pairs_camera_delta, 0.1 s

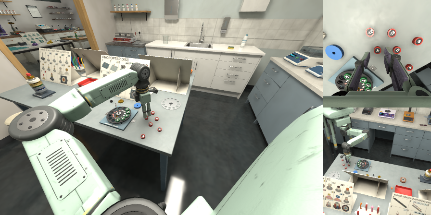R -97 26 644, 0 76 65, 48 57 -67, 38. Base. Head -34 40. Camera 492, 0 -76 -64

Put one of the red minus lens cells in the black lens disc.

position x=+2 y=+8 z=+7 rotation rx=+0.0 ry=+2.3 rz=+1.9 | base forward=+0 left=+0 turn_left=+0.0
